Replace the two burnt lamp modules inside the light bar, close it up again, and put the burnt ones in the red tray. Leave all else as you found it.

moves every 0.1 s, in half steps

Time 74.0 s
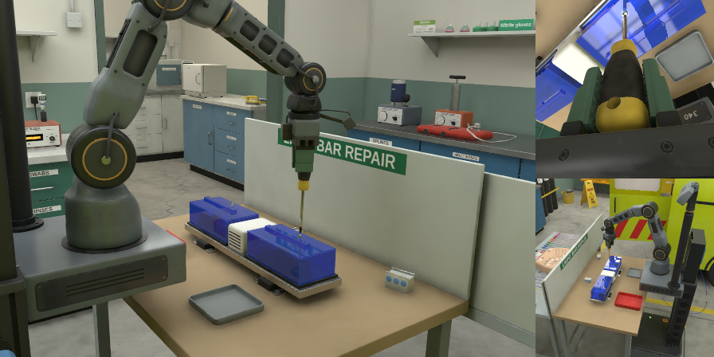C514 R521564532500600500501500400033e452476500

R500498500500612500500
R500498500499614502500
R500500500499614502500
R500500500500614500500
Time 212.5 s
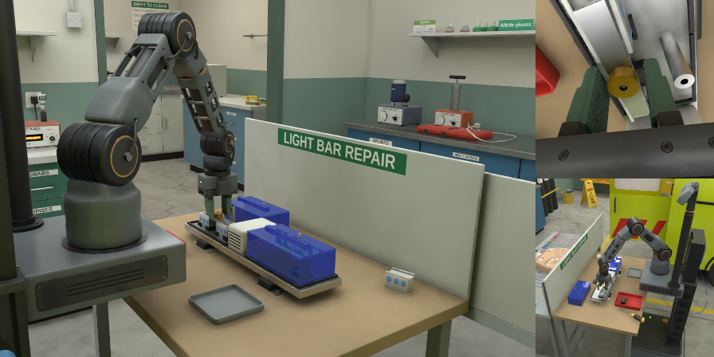C514 R469609586500600500584500554035e446493538

R500500500500384500500
R500500500500386500500
R500500500500386500500
R500498500501384498485
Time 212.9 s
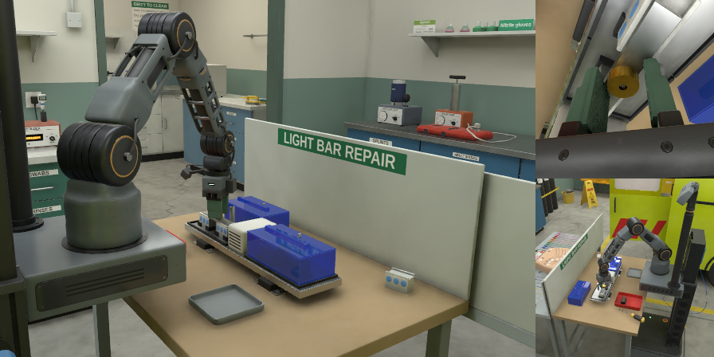C514 R469609586500600500515500599035e447493538

R500498500501384498500
R500500500500394500500
R501500498500434500500
R502500501500474500500
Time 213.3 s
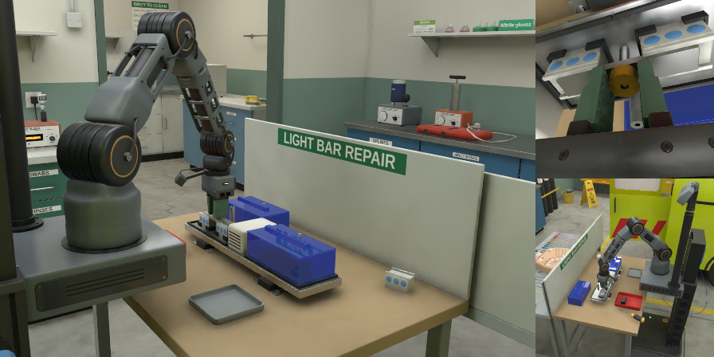C514 R469609586500600500447500585025e446493537

hold
R502500501500500500493
R502500501500502500504
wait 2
R502500501500548500500
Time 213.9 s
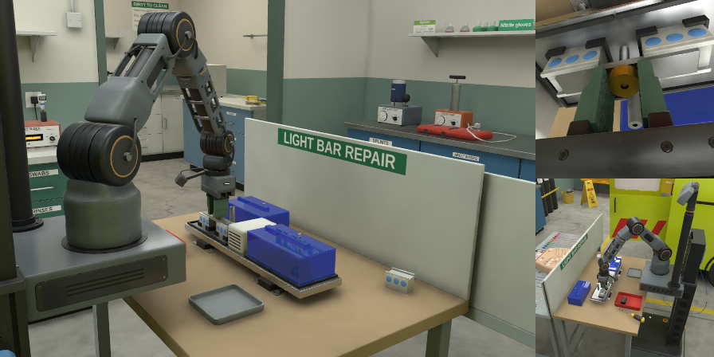C514 R469609586500600500445500584025e446493537

R502500501500594500500
R502500501500614500500
R501500503500616500500
R501500503500616500500
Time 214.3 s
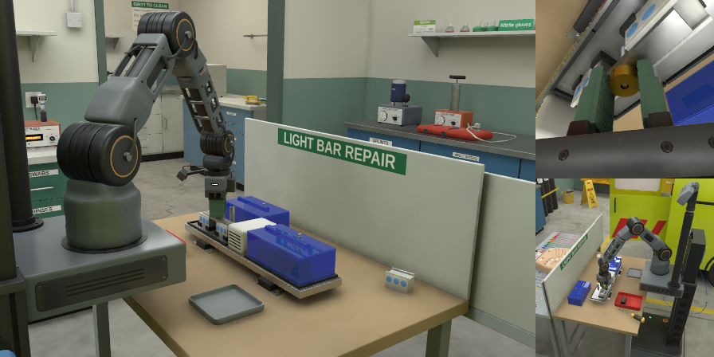C514 R469609586500600500516500599025e446493537

R501500503500616500500
R501500503500618500500
R501500503500618500500
R501500503502616501500
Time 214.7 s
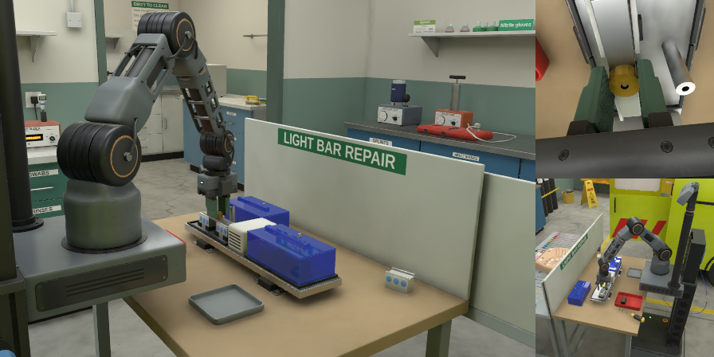C514 R469609586500600499585500553025e446493537

R501500503502616501500
R501500503500618500500
R501500503500618500500
R501500503502616501500
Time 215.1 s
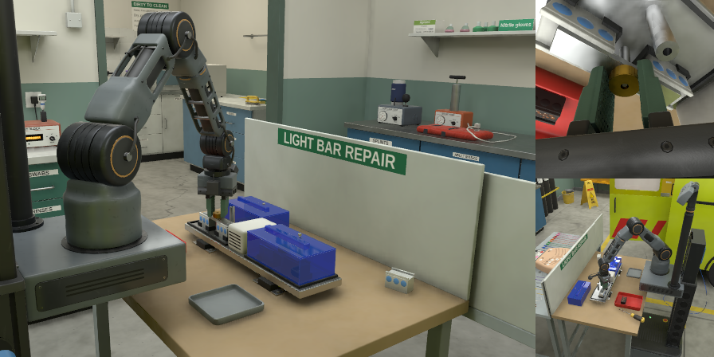C514 R469609586500600499596500473025e446493538

R501500503503616499500
R502500501503618499500
R502500501502618501500
R502500501502616501500
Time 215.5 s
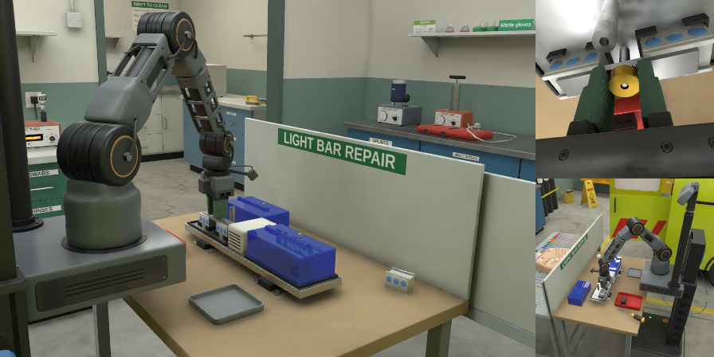C514 R469609586500600500543500410025e446493537

R502500501500616500500
R502500501500616500500
R502500501502614501500
R502500501502614501500
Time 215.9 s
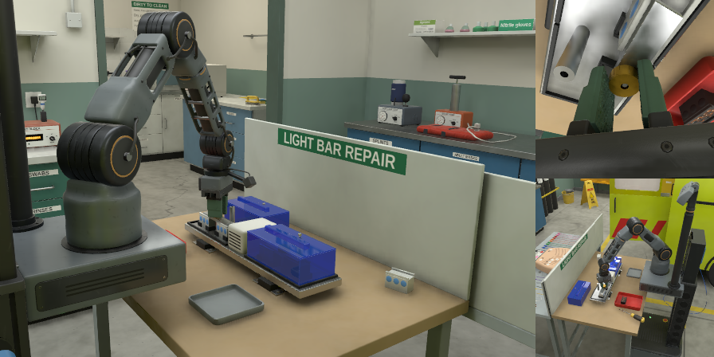C514 R469609586500600500461500408025e446493537

R502500501500616500500
R502500501500616500500
R502500501500614500500
R502500501500614500500
